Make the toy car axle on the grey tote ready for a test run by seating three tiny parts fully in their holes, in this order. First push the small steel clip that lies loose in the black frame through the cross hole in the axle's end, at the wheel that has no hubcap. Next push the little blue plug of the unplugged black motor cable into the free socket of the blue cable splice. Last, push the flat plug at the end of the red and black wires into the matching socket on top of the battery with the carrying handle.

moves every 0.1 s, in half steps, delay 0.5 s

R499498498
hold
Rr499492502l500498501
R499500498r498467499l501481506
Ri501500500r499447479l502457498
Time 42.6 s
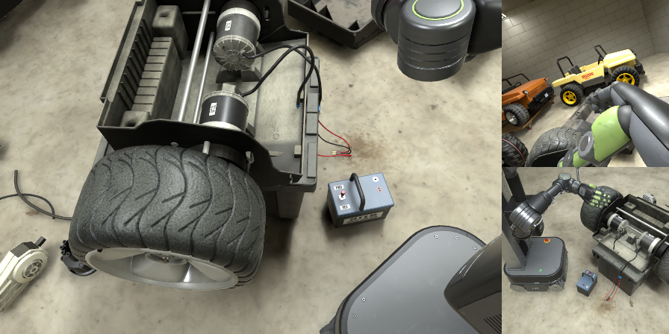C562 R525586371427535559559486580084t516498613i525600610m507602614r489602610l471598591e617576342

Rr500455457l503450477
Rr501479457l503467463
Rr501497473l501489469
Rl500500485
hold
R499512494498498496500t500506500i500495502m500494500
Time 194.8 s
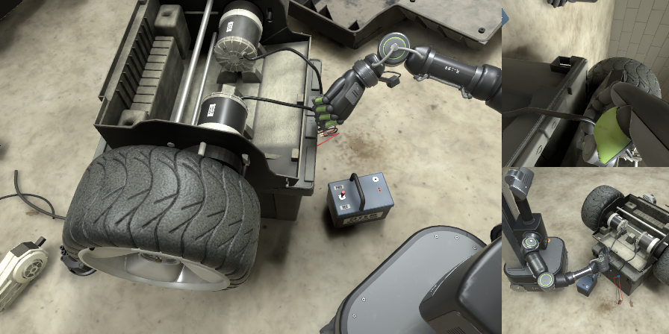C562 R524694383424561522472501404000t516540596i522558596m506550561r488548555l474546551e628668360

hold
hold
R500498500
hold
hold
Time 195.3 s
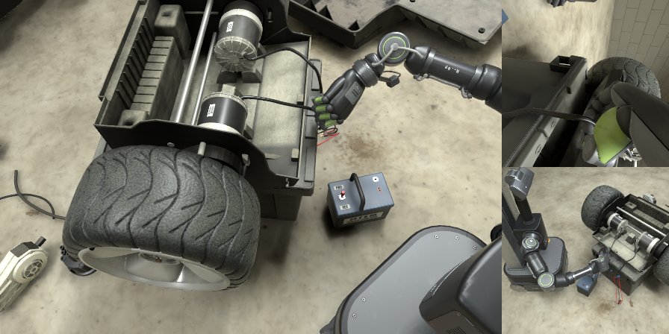C562 R523694383424561522472501404000t516540596i522558596m506550561r488548555l474546551e628668360

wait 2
Rt503504498i501495497r500500501
Rt502500500i500501500m500500504r500499503l500499502
Rt502494501i499507501m500500505r500498507l500498504
Rt502492501i499510501m500500508r500499504l500499506
Ri499510501m500500506l500499505
R499498498t500496501i499505501r500500503
Rm500500502
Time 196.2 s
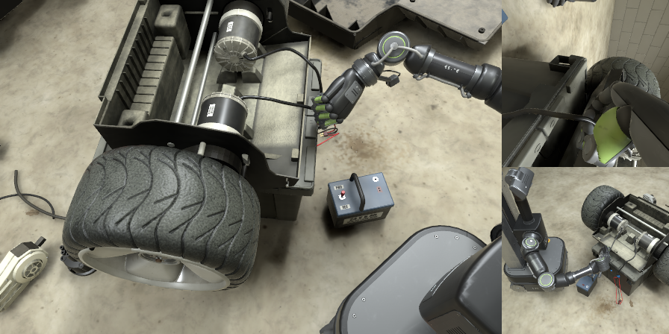C562 R523693383424561522473501404000t517540596i522558596m506550561r488548555l474546551e628668360

Rm500500502l500500501
hold
hold
hold
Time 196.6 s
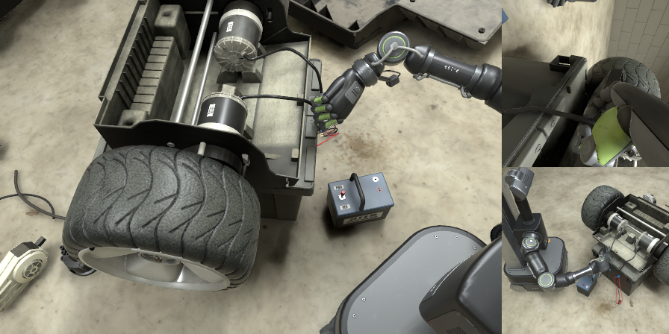C562 R524694383424561522473501404010t518533597i521568597m506550569r488547560l474544557e628668360

R519516497
R537534497502500499500
R540542500512500501500
R528540502522500504500
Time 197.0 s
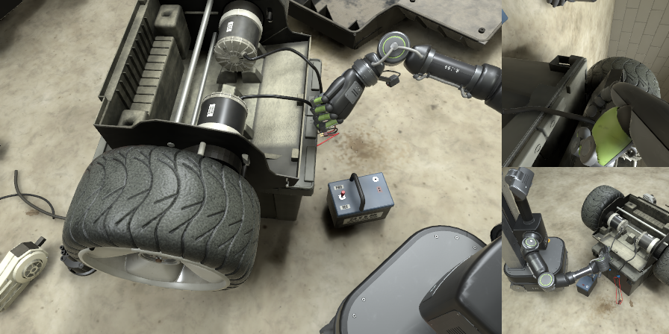C562 R523694383424561522473501404011t518532597i520569598m506550571r488546563l474544558e628668360

R518536504532500506500
R513534507536502509500m500500499
R508534507539502510500
R508536507538502508500
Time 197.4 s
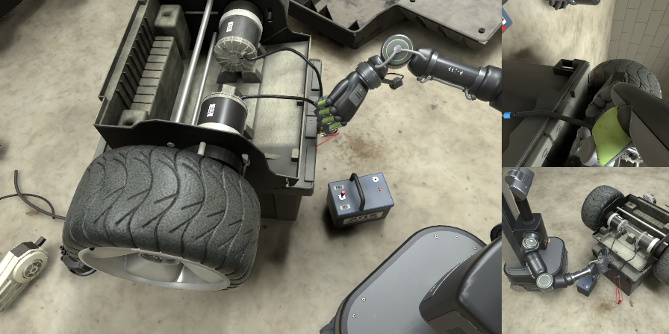C562 R527697382424561522473501404011t518532597i520569598m506550571r488546563l474544558e631668359

R508534507538502508500
R509536509538502508500
R506542508533502508500
R503546505527502504500
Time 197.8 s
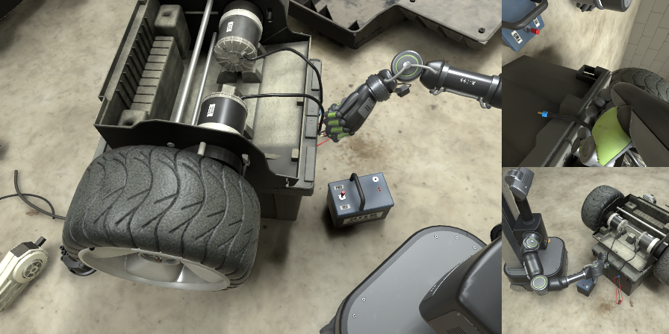C562 R531705384422551536471521407011t518532597i520569598m506550571r488546563l474544558e639668355

R499548503515500504500
R496542500
R497528499
hold
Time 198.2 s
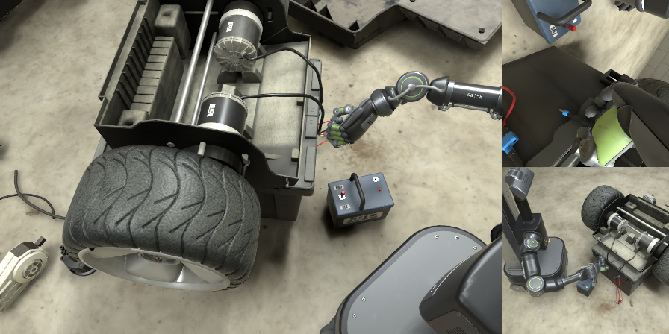C562 R533712386420535548468543415011t518532597i520569598m506550570r488546563l474544558e643667353

hold
hold
R497482513493500499500t500495501i499504500
R498464528484498499500
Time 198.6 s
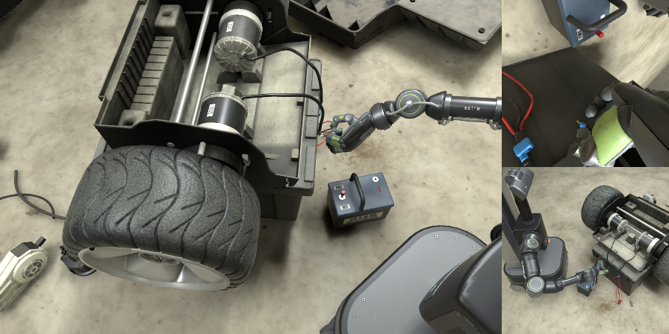C562 R533721387419529551467550420011t518532597i520569598m506550570r488546563l474544558e642670353

R498444546473494500500t500496500
R498432555467492501500
R497424560463492503500e452514520
R496422563462494501500
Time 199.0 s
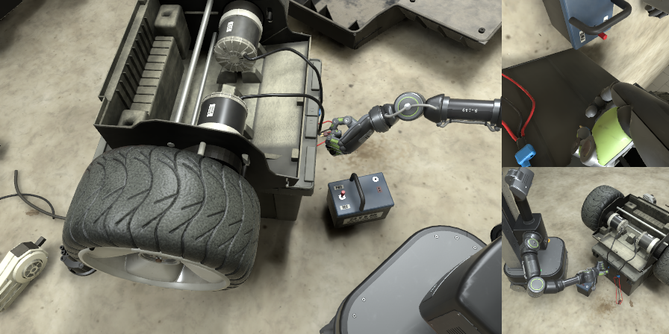C562 R533722387419529551467549420011t518532597i520569598m506550570r488546563l474544558e642670353

R497426560462494501500
R494426559465492502500
R481440552470494502500
R464458543478496500500
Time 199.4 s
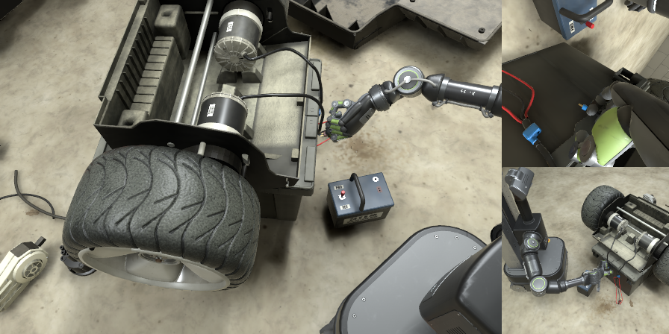C562 R532711396417538541470533410018t518527598i520573598m506550570r488546563l474544558e635671356

R453480526488498499500
R454496512
R470502497499502498500
R487502487
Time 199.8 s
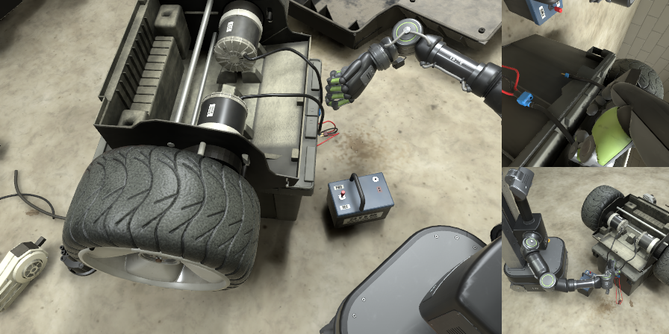C562 R531696408415545526475508404018t518527598i520573598m506550570r488546563l474544558e618670362

R496500475
R497500468
R497498463
R497498463
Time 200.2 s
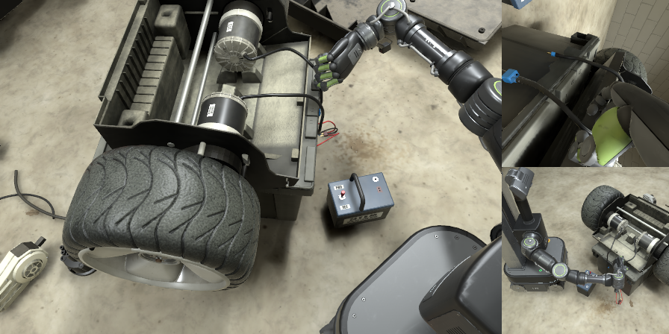C562 R523693412414547520477500403018t518527598i520573598m506550570r488546563l474544558e603667362

R497498463
R498498465
R497498468
R499498476t501501499
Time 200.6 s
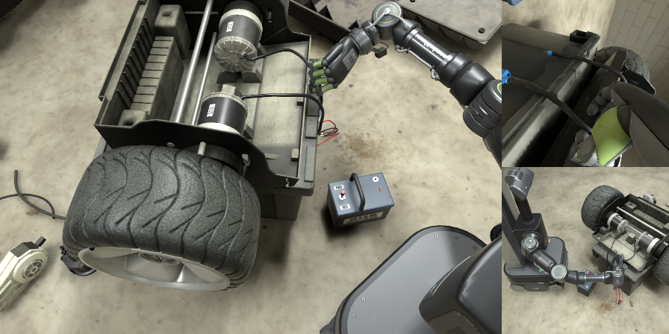C562 R521693407415548521476500403018t518527598i520573598m506550570r488546563l474544558e611669362

R508502494
R522506509
R542514508501500502500
R555522497505500502500
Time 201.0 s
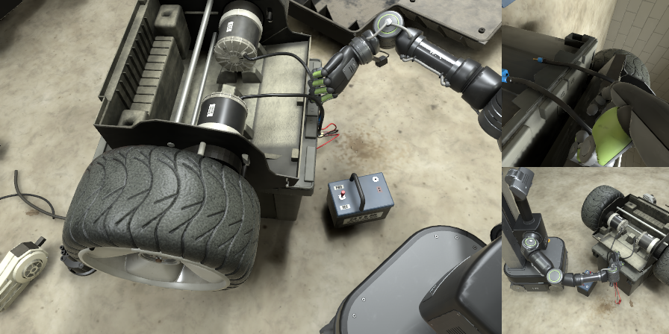C562 R521693400415548521476500403018t518527598i520573598m506550570r488546563l474544558e617671361

R542536481516502501500
R520548470526506503500t499499501
R506556463533508503500
R503558462536508504500
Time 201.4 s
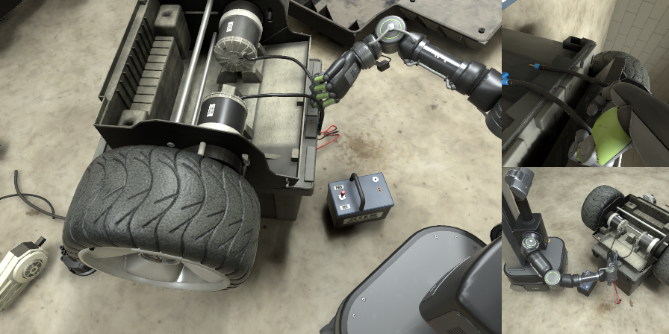C562 R523694399415547521476500403017t519528597i520573598m506550570r488546563l474544558e621671361

R502558463536506504500
R503556465536506504500
R503548470529506503500
R502536477521504503500
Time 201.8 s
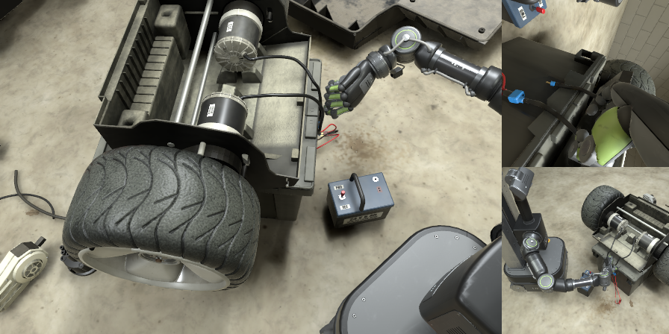C562 R530702395415543529473512404018t519528597i520573598m506550570r488546563l474544558e633671357

R500520487513502503500
hold
hold
R500498500
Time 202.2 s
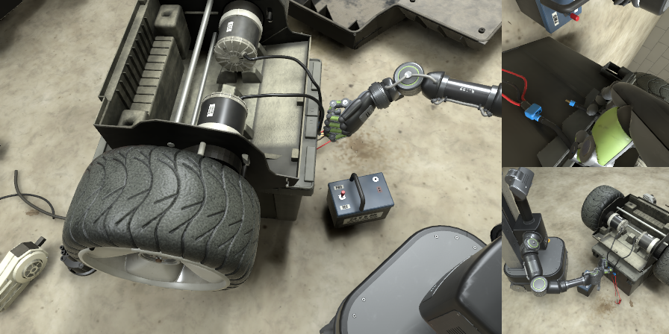C562 R531712390415533541469531410018t518527598i520573598m506550570r488546563l474544558e639671354

hold
hold
hold
R500500500
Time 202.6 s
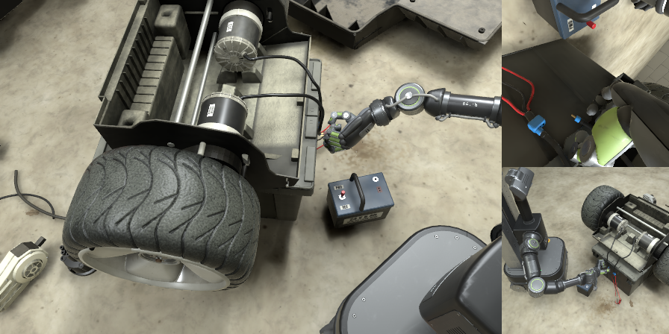C562 R531717387415527546466540415018t518527598i520573598m506550570r488546563l474544558e642671353

hold
R500500500
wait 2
R500482509492500497500t500502499i500499499
R500466518485498496500t501504498i501496499m500500499r500500499l500500499
R498450528476494497500t500501500i500499500m500500501r500500501l500500499
R498444532471492497500t500503499i500497500m500500499r500500499
R498438537469494496500t500499501i500501501m500500501r500500501l500500501
R500436536469494496500l500500501
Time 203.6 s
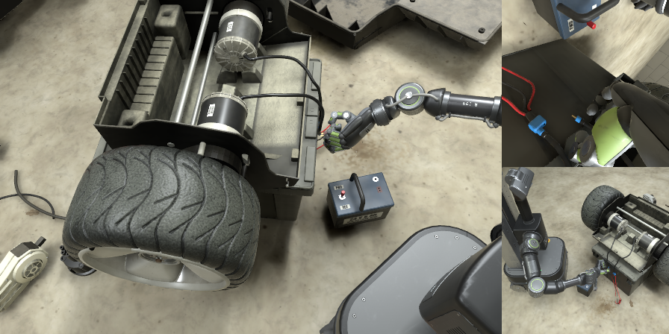C562 R531716387416528546466538414018t518527598i520573597m506550570r488546563l474544558e642671353

R497438535469494496500e450502521
R495440534471494497500e445504519
R481454530476496497500
R464466523483496497500
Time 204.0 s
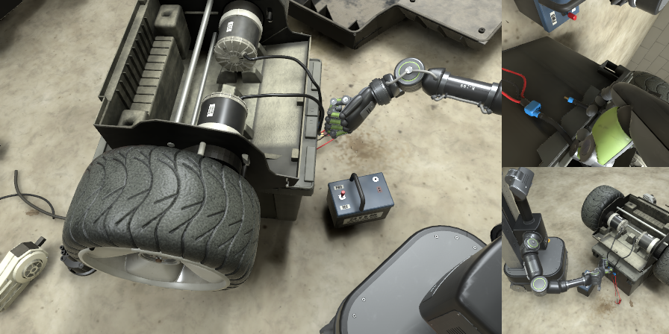C562 R531706393415538536471523407014t518530597i520570597m506550570r488546563l474544557e636671356

R454482515
R454492506
R468498494
R485500483
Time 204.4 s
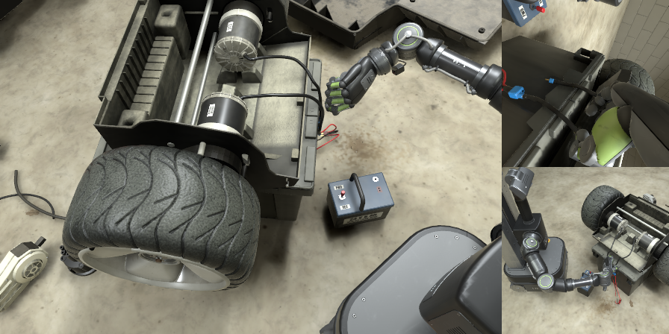C562 R530695400414546524475504403016t518529597i520571598m506550571r488546564l474544558e626671360

R495498473
R497498468
R498498465
R498500465
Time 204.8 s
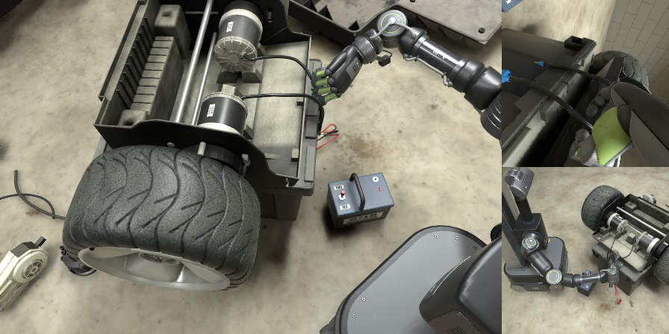C562 R521693401415548521476501403016t518529597i520571598m506550571r488546564l474544558e616671362

R498498465
R497498463
R497498468
R499500476
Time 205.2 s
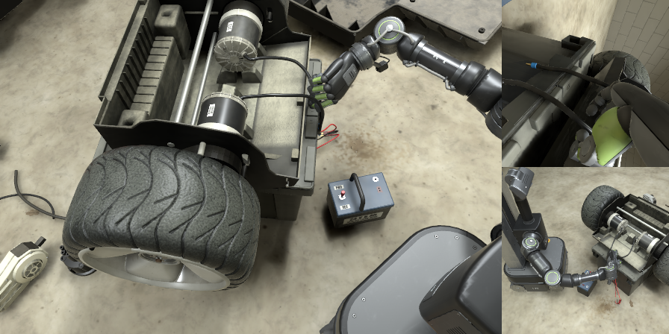C562 R520693395415548521476501403016t518528598i520571598m506550571r488546564l474544558e620671361

R508502494t500501499
R521506510
R544514511
R555522499503500501500
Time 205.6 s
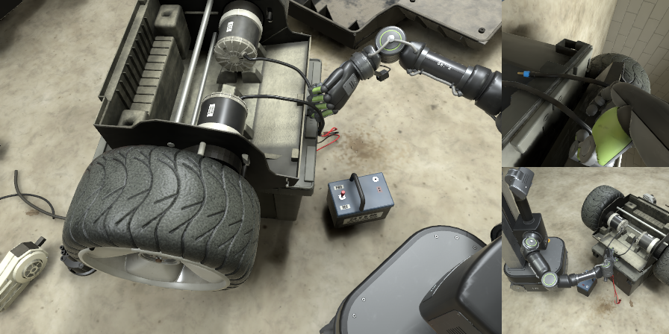C562 R520693389415548522476501403016t518528598i520571598m506550571r488546564l474544558e624671360

R545536482514502502500
R521548471527506504500
R506558468533508503500
R502560468536508504500
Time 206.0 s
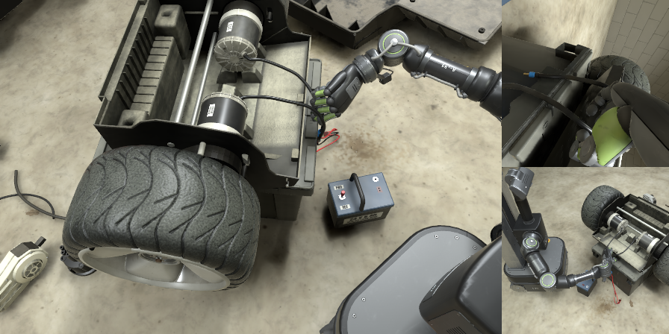C562 R523694389415547522476501403016t518529597i520571598m506550571r488546564l474544558e626671360

R501560466536508504500t500500501
R501558466536508504500
R502550472530506503500
R501536479523504502500
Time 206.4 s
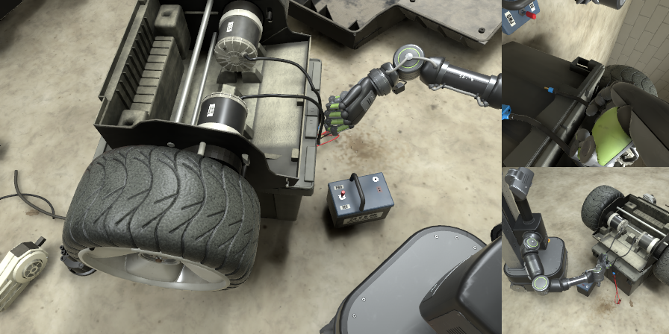C562 R530703385415542531473515405015t518529597i520571598m506550571r488546564l474544558e638670355

R501520488514502502500
hold
R501500497500500500500
hold
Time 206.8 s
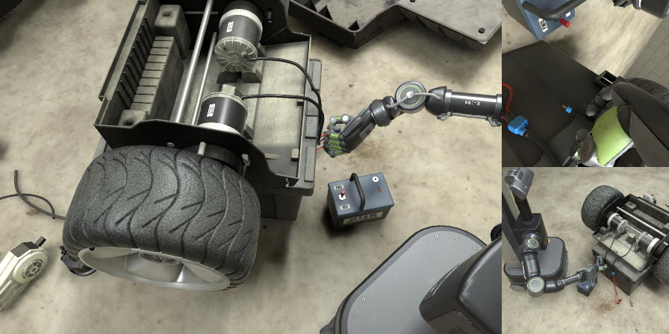C562 R530715379416530544467536413015t518529598i520571598m506550571r488546564l474544558e643669352

hold
R499486512493498499500
R499470525485496496500
R500454536476492497500
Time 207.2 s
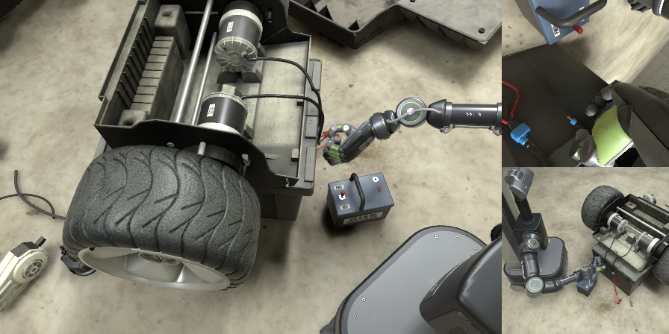C562 R530717378416527547466540415015t518529598i520571598m506550571r488546564l474544558e644669352

R500446540471490497500
R499442543470490497500e466512517
R499440543469492496500e460514518
R500442545469492496500
R498444544470492495500
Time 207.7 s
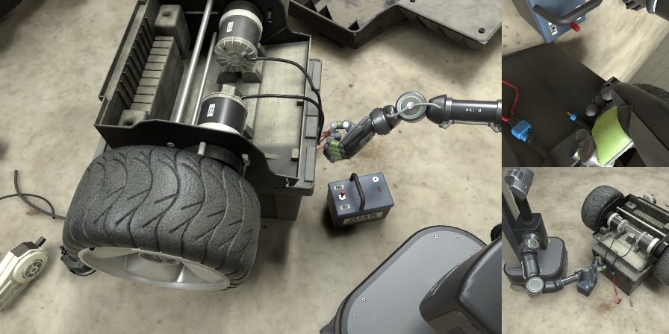C562 R530714381415531543468535412015t518529598i520572598m506550571r488546564l474544558e642669353

R486452539476492497500
R472460532481494498500
R460474523
R458488514497500499500
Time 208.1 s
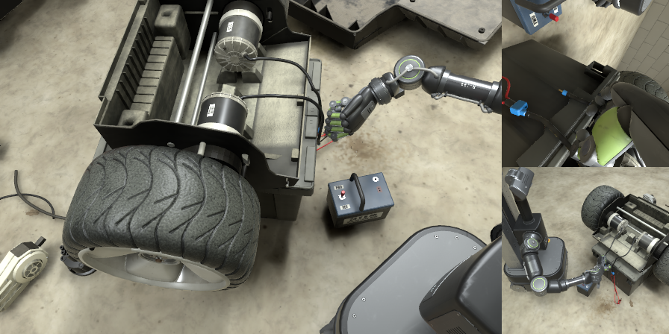C562 R530703389414541530475516405015t518529598i520572598m506550571r488546564l474544558e635671356

R471494508
hold
R499498498
hold
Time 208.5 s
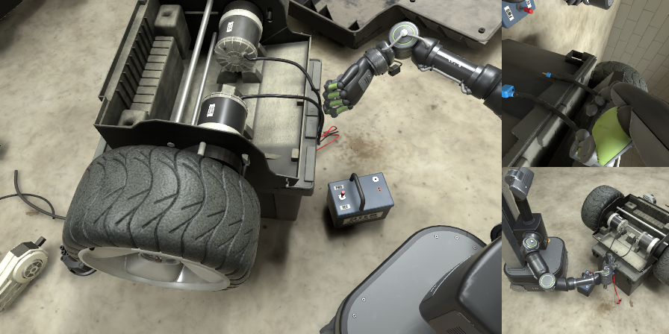C562 R527694396413547518480500402015t518529598i520572598m506550571r488546564l474544558e622671361

hold
Rt500505499i500495499
hold
Rt500504500i500495499
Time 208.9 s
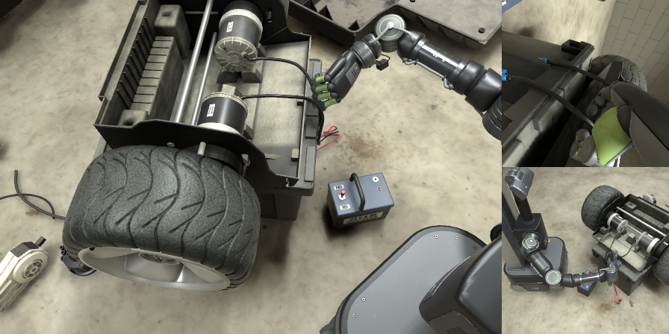C562 R522693398414547518480500402015t518529598i520572598m506550571r488546564l474544558e618671361

Rt500502500i500495499
Ri500495499
Rt500502500i501495499
Rt500502500i501496499
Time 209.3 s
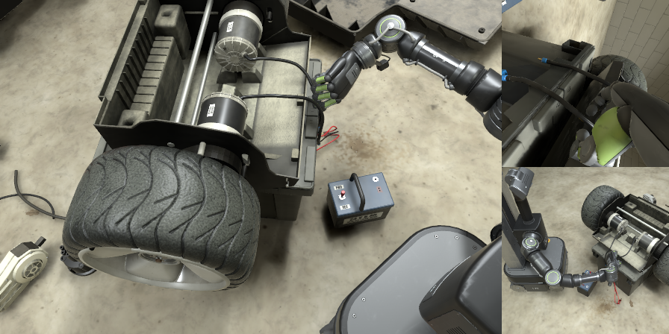C562 R522693397414547518480500402012t518531597i520569598m506550571r488546564l474544558e618671361

Rt500503500i501496499
Rt500503500i500496499
Rt500504500i500496499
Rt500505500i500496499
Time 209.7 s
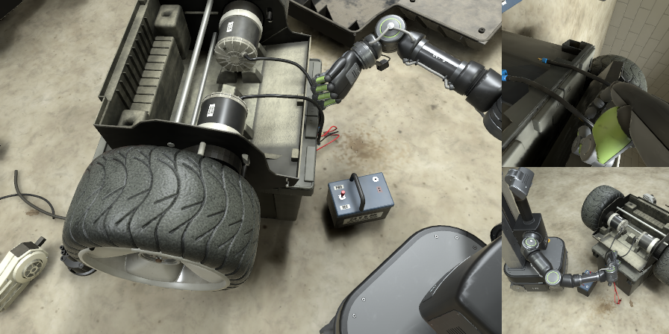C562 R522693397414547518480500402006t518534597i521563596m506550571r488546564l474544558e618671361

Ri501496499
Rt500501499i500499499
Rt501504497i501496497m500500499r500500499l500500499
Rt501507496i501494497m500499497r500500497l500500498
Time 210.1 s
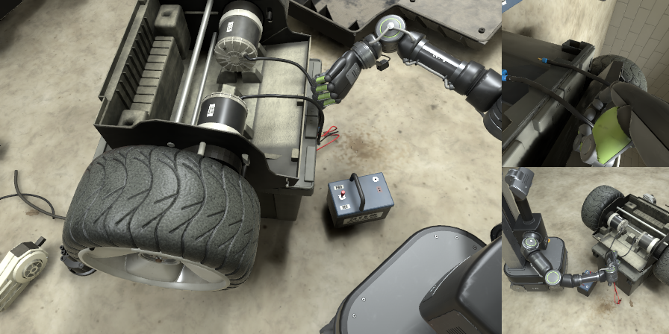C562 R522693397414547518480500402001t518537598i522559596m506550571r488546564l474544558e618671361

Rt501508496i501494497
Rm500500497l501500498
Rm500500497r500500498l501500498
Rr500500498
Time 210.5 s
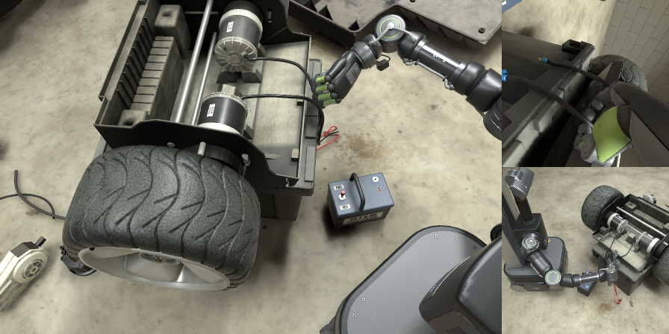C562 R522693398414547518480500402000t518538598i522559596m506550571r488546564l474544558e618671361

Rm500500497r500500498l500500498
Rr500500498l500500498
Rm500500497r500500498
R498490496r500500498l500500498
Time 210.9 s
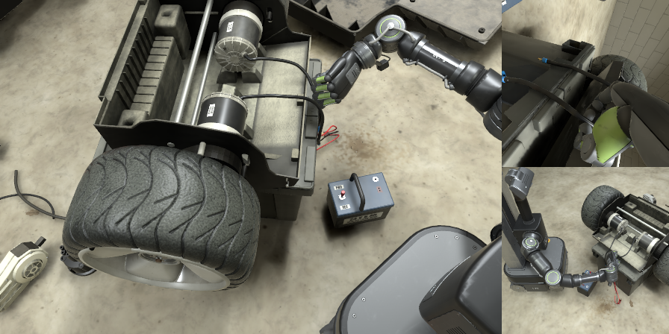C562 R522693398414547518480500402000t518539598i522559596m506549568r488546561l475544556e618671361

R496480493m500500498r500500498
R495466489
R495460485m500501499r500501498l500501499
R493462477m500501499
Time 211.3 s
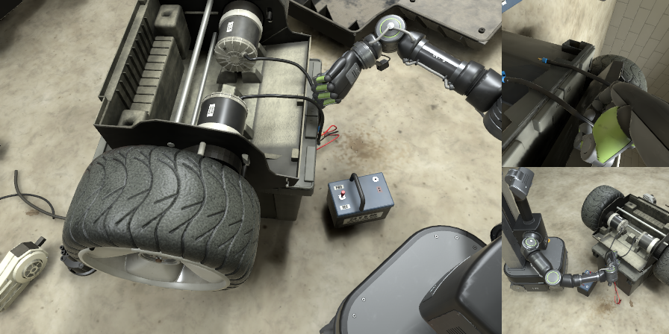C562 R522693397414547518480500402000t518539598i522559596m507549564r488546558l475544553e618671361

R491474469
R489486461r500501499
R490494458l500501500
R495506464
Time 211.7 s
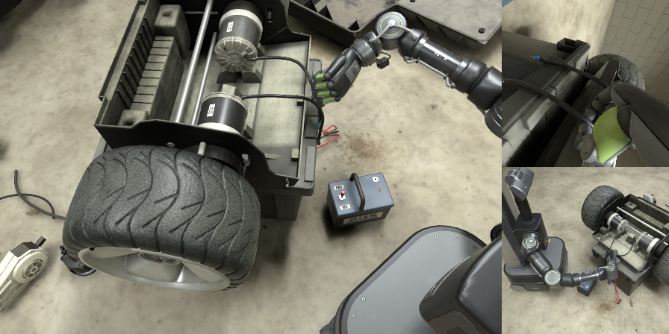C562 R521688396414547518480500402000t518539598i522559596m507550562r488546556l475544552e619670361

R498516474
R503522487
R503522496
hold
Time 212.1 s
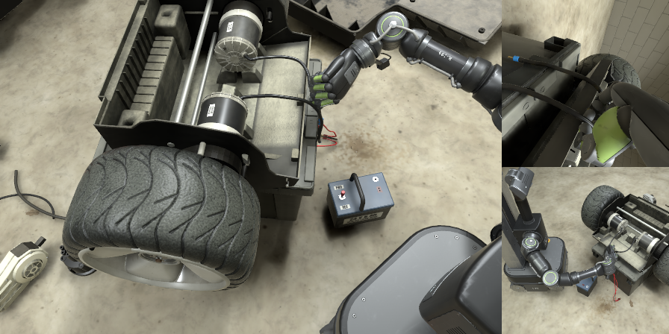C562 R520685390414547518479500402000t518539598i522559596m507550561r488548555l475545551e621669361

R503504501
hold
hold
R499498498
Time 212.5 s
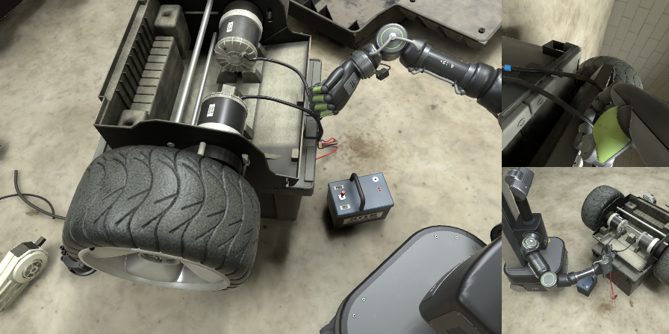C562 R520689386414547518480500402000t518539598i522559596m507550561r488548555l474546551e624670360

hold
hold
R499498498
hold
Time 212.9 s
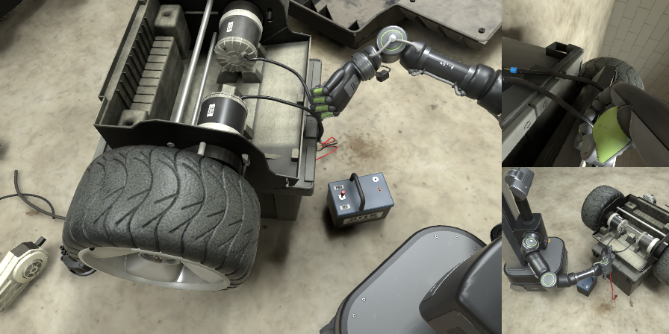C562 R520689386414547518480500402000t518539598i522559596m507550561r488548555l474546551e625670360

hold
Rt501506496i501495497r500500501
Rt501501498i500501499m500499504r499500503l501499503
Rt500495500i499508501m500499506r500499506l500499505
Rt500493500i498511502m500500505r500498507l500498506
